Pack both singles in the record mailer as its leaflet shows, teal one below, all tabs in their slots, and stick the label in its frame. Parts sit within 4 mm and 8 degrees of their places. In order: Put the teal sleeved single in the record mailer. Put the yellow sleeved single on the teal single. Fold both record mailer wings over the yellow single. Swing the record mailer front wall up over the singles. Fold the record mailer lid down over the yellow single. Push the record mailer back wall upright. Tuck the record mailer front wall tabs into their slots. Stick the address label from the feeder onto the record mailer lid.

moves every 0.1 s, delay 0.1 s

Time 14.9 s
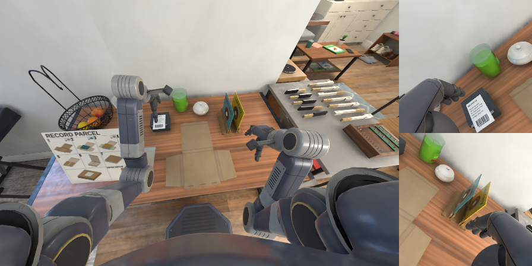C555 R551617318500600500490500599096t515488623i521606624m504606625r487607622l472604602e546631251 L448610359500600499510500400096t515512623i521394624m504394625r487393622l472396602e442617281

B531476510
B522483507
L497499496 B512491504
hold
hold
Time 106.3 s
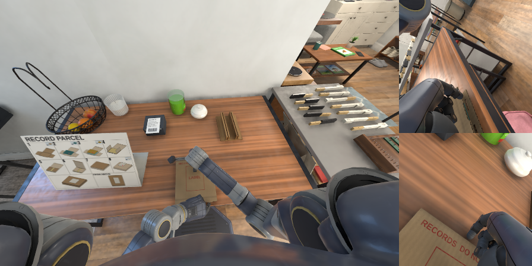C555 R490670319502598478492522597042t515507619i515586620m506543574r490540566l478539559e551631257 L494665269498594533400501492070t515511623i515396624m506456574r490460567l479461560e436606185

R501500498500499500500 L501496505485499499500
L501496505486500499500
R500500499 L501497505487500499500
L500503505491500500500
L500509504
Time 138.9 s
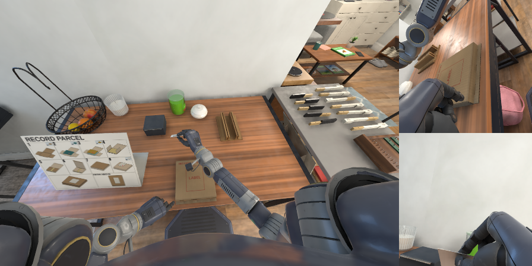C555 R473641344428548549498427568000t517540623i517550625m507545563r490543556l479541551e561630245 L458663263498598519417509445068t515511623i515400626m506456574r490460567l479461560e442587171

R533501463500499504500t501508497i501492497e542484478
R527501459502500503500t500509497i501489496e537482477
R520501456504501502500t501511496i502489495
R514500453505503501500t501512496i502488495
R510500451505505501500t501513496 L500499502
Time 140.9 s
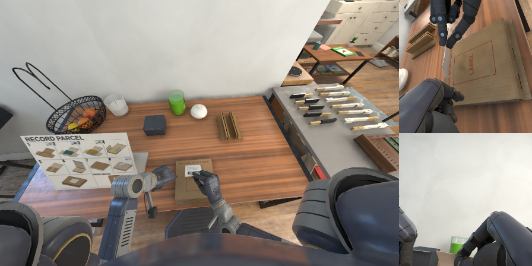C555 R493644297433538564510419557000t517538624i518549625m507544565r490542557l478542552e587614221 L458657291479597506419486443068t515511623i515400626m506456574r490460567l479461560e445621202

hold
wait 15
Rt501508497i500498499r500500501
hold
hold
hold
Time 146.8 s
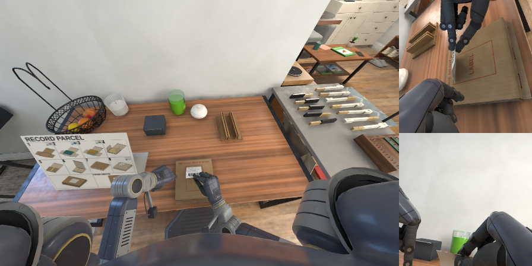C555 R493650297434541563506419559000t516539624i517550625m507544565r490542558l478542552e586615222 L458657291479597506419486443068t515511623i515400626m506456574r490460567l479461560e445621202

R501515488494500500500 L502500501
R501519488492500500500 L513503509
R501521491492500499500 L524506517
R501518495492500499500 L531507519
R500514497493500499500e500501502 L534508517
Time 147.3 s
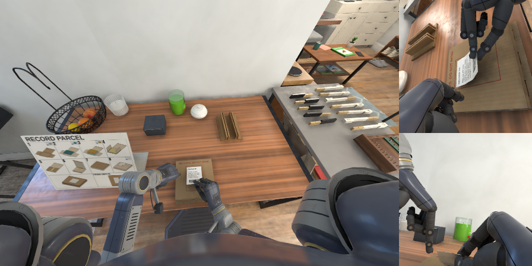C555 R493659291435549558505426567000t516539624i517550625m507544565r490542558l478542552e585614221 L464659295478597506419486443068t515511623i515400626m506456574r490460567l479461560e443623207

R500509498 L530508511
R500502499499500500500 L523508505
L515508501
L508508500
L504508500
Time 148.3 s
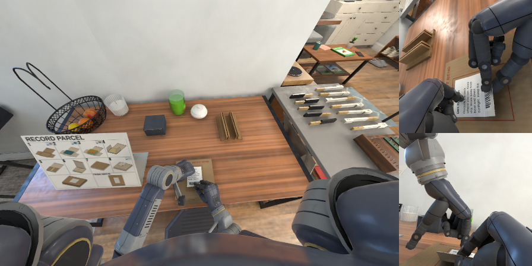C555 R493664291435553555505431572000t516539624i517550625m507544565r490542558l478542552e586614221 L479666301479598507419487443068t515511623i514400625m506456574r490460567l479461560e441627215

R500500500 Li502494498
L500503499
R500501500 L500503494
R500502500 L501503489499501501500i502495498
R500502500 L502503485i503497499
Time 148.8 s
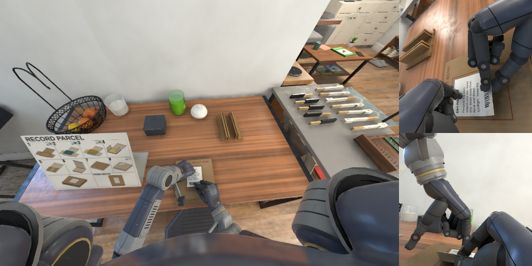C555 R493664290435553555505431572000t516539624i517550625m507544565r490542558l478542552e585614221 L479666300479598507419487442071t515511623i514394623m506456574r490460567l479461560e441626213

R500502501 L501503484i503499500
Rt500509497i500496499 L500504485
Rt500511496i500495498m500501499r500500499 L500505487i503501501
Rt500512495i501493497m500501498r500501498l500500499 L500505491i504503501
Rt501512495i502490496 Li505505502
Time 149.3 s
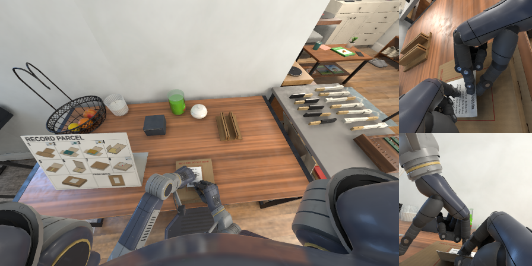C555 R493664290435553555505431572000t516540624i517551625m507544565r490542558l478542552e585615221 L480667294480598508419488443073t515511623i513390622m506456574r490460567l479461560e439623207

Rt500512495i502488495 Li505507503
Rt500513495i502487495 Li506509504
Li506510505
Li506512505
Li506513505
Rt499496500i500503501 Li506513505
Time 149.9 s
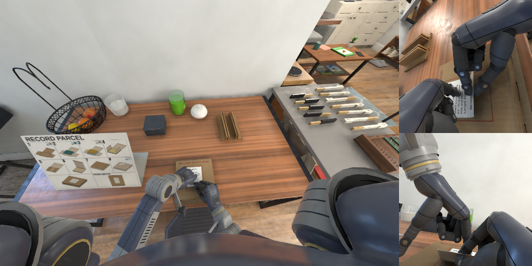C555 R493664291435553555505431572000t516541623i517551625m507545563r490543556l478542551e585615221 L480666293480598509419489442073t515511623i514390622m506456574r490460567l479461560e439623206

Rt499497499 Li506514505
Rt500498499 Li506514505
Rt499497499i499503501 Li505514505
Rt499495499 Li505515505
Rt499493500i499503500
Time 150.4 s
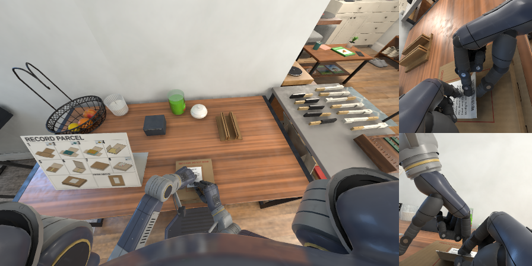C555 R493664291435553555505431572000t517537623i517554626m507545563r490543556l478542551e585615221 L480666294481598509419489442071t515511623i515393623m506456574r490460567l479461560e439623206

Rt498491501 Li504514504
Rt499495501
Rt500502501i499503501
Rt501505500
Rt501505500
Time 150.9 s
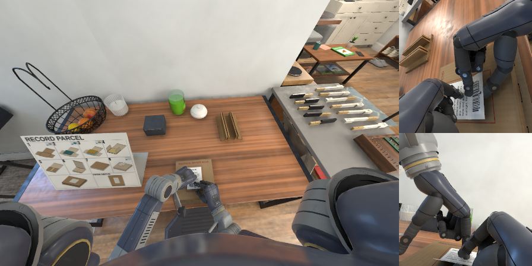C555 R493664291435553555505431572005t516529623i516553626m507545563r490543556l478542551e585615221 L481666294481598509419490443070t515511623i516396624m506456574r490460567l479461560e439623206

Rt501505500i499503501
Rt501505500
Ri500503501 Li503513504
R500499497t500499500
R500498494t499494501
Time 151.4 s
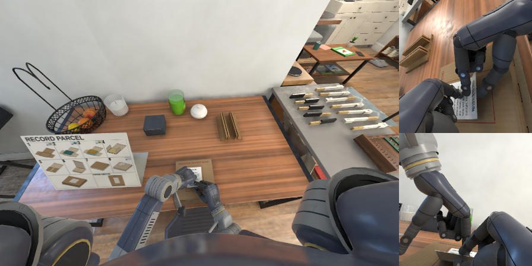C555 R493664291435553555505431572000t518537623i516557627m507545563r490543556l478542551e585615221 L480666294481598509419490443070t515511623i516396624m506456574r490460567l479461560e439623206

R500497491499500500500t498490501i499503500
R500496488498500500500t499491500
R501494485495500500500t500493500i499503500 Li501509502
R502491483491499499500t503498499 Li500506501
R503486484488499499500t505504499i500503500 Li498504501
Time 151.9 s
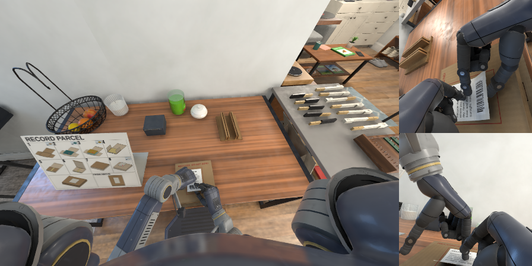C555 R494663287436555554505433574011t512527624i515561627m507545563r490543556l478542551e586612218 L481665293482598509418490444067t515511623i519402626m506456574r490460567l479461560e439622205

R506481488487499499500t507510498 L495508499i498501500
R517482499487500499500t501507499i500503500 L496502497i499500500
R528485510489500499500t497502500i501503500 L497496494i498499499
R534487515490500499500t496498501i501503500e523472496 L499492486i498498499
R537488515491500499500t498497501i502503500e523472500 L501491479i498494498
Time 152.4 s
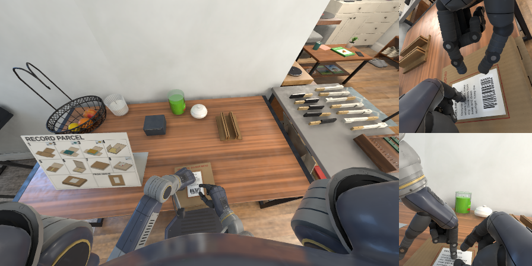C555 R502655284437567540503451587006t516534623i515565627m507545563r490543556l478542551e594599209 L480665291480598507418488444066t515511623i517404627m506456574r490460567l479461560e439622205

R538488515491500500500t499498501i502503500 L502497476i499491497
R536489515492500500500i502503500 L501503478
R525492511494500499500i502503500 L500504487
R514495507i502502500 L500504496
R509497504498501499500i502500500 L499504500
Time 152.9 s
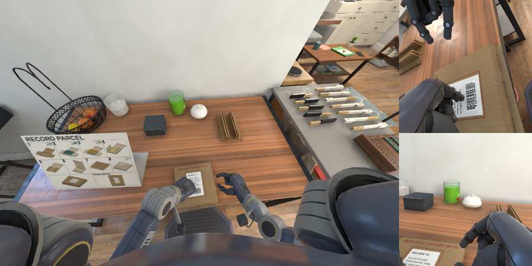C555 R520649291437573528502466594012t514531624i518570627m507545563r490543556l478542551e604585210 L481664281479597507419486443068t515511623i515401626m506456574r490460567l479461560e436616196

R507498504498501500500 L499503501
R507498503498500500500e501495499 L500503500
R508497503i501499499e496495492 L500503500
R508496504499500500500e490497485 L500504500
R507496504498500501500e486499483 L499504500i500494498
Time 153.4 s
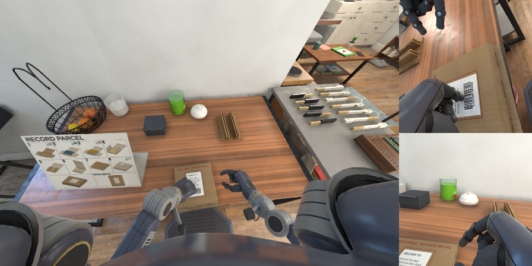C555 R525648293438574525502469595012t514530624i521569627m507545563r490543556l478542551e605582208 L481666281479597507419486443068t515511623i515400626m506456574r490460567l479461560e436616196

R508499503498500500500i500498499e486500484 L498505501i500493498
R506501502498501499500i500497499 L498505509i500492497
L498504520
L496504533i500495498
L495503542
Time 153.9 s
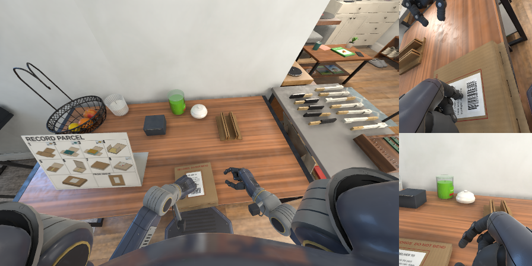C555 R528647295438575524503472596010t514531624i521566625m507545563r490543556l478542551e599582202 L481666285480598508418487444070t515511623i515396624m506456574r490460567l479461560e437619200

L494503545
L495503540i500497499
L496503524499499501500i500498499
hold
Li500501500
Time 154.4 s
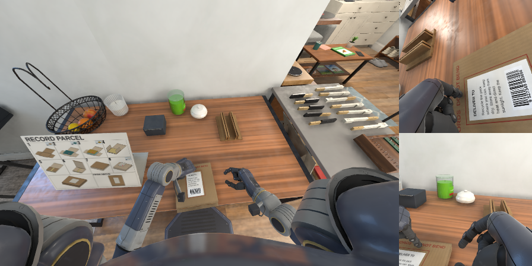C555 R528647294438575524503472596010t514531624i521566625m507545563r490543556l478542551e599582202 L479666304480598507418487444072t515511623i515392623m506456574r490460567l479461560e441628218

hold
Li499503501
Li499504502
Li499505502
hold
L498502500i499506502
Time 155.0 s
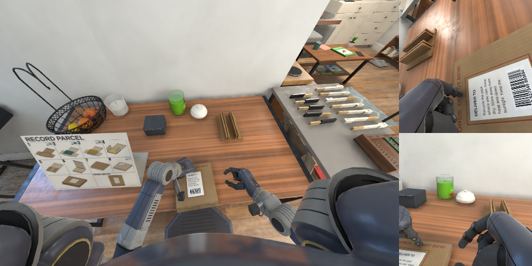C555 R528647294438575524503472596010t514531624i521566625m507545563r490543556l478542551e599582202 L479666305480598507418488444072t515511623i515392623m506456574r490460567l479461560e441628218

L497497496499496501500i500506502
L496491489499492501500i500506502
L500489474
L505491459500498501500i500498499
L507495451
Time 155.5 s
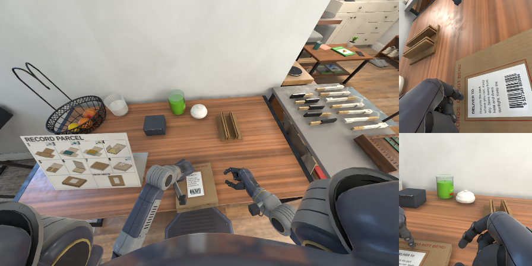C555 R528647294438575523503472596010t514531624i521566625m507545563r490543556l478542551e599581201 L479663298479598505423487438069t515511623i515398625m506456574r490460567l479461560e440626212

L507499450e488472454
L506503457
L505506467
L502510481
L500513495
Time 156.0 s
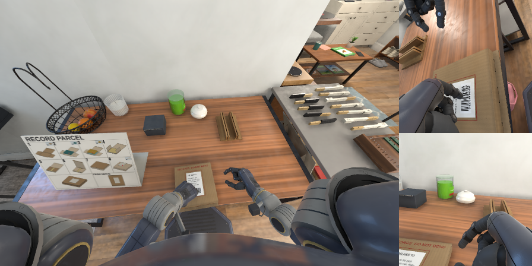C555 R528647294438575524503472596010t514531624i521566625m507545563r490543556l478542551e599582202 L483663275478597505423486437070t515511623i515396624m506456574r490460567l479461560e434612191

L499509507
L497505515
L495504522
L494504525
L495504518
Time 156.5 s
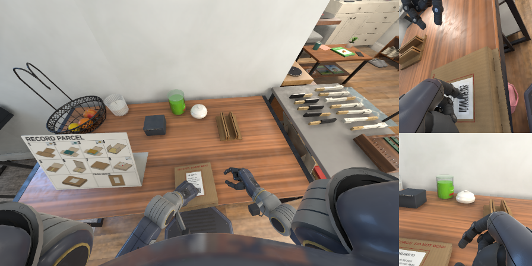C555 R528647295438575524503472596010t514531624i521566625m507545563r490543556l478542551e599582202 L482666279479598506423488438070t515511623i515395624m506456574r490460567l479461560e434615195

hold
Li500501500
hold
Li500503501
L498503501i500505502
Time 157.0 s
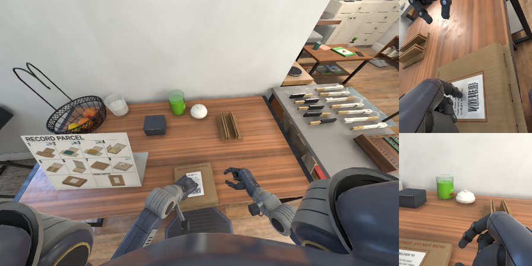C555 R528647295438575524503472596010t514531624i521566625m507545563r490543556l478542551e599582202 L482666283480598506423488438071t515511623i515395623m506456574r490460567l479461560e435617198

Li500507502
Li500509502
Li500509502
Li500510503
Li501511503
Li501512503
Li501513503
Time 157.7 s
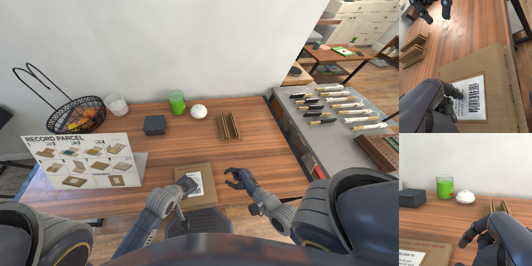C555 R528647294438575524503472596010t514531624i521566625m507545563r490543556l478542551e599582202 L482666283480598506423488438069t515511623i515398625m506456574r490460567l479461560e435617198

hold
Li501511502
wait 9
Li502508502
hold
hold
hold
Rt501494500i498501500m500499505r500498504l501499504 L492487502
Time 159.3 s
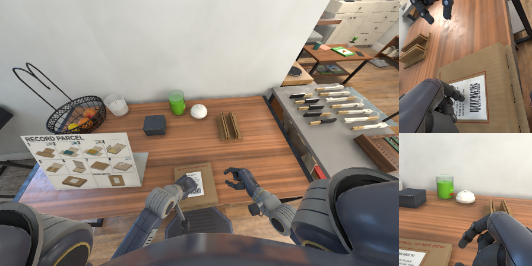C555 R528647294438575524503472596010t514531624i521566625m507545563r490543556l478542551e599582202 L482666284480598507423488437067t515511623i515402626m506456574r490460567l479461560e435617198

Rt501486500i496511500m500498511r500497510l501498508 L486468506
Rt501479500i496519500m500498509l501498508 L480461508i499494499
Ri496517500m500500506 L473464507i498488497
L469466506i499489497
Rt500496500 L467467506i499494498
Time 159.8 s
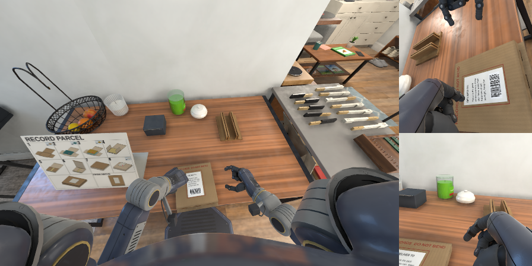C555 R528647294438575524503472596038t515510624i516584626m507543574r490540566l479539560e599581202 L471649286479598505423487437067t515511623i515401626m506456574r490460567l479461560e437620201

L467467506
L469470506
L481482504
L494494501
hold
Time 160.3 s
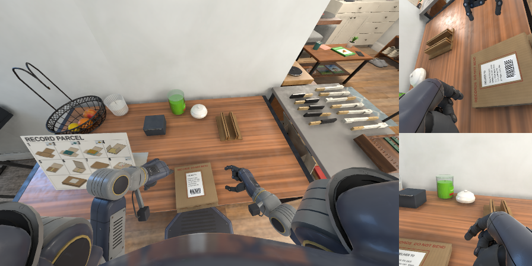C555 R528647294438575523503472596042t515508624i515586625m507544574r490540566l479539560e599581201 L458635289479598505423486438069t515511623i515397625m506456574r490460567l479461560e444625211

hold
hold
hold
hold
hold
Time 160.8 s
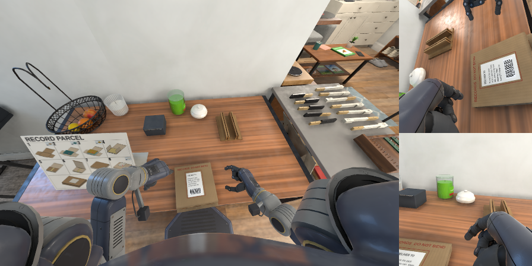C555 R528647294438575524503472596042t515508624i515586625m507544574r490540566l479539560e599581202 L458635289478597505423486438069t515511623i515397625m506456574r490460567l479461560e443626212

hold
hold
hold
hold
hold
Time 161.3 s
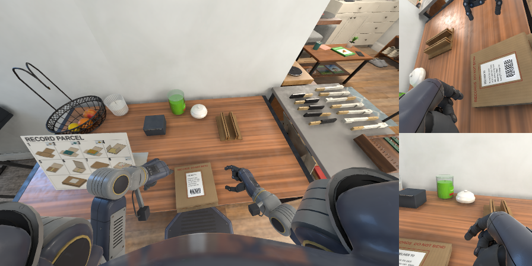C555 R528647294438575524503472596042t515508624i515586625m507544574r490540566l479539560e599582202 L458635289478597505423486438069t515511623i515397625m506456574r490460567l479461560e443626212

done
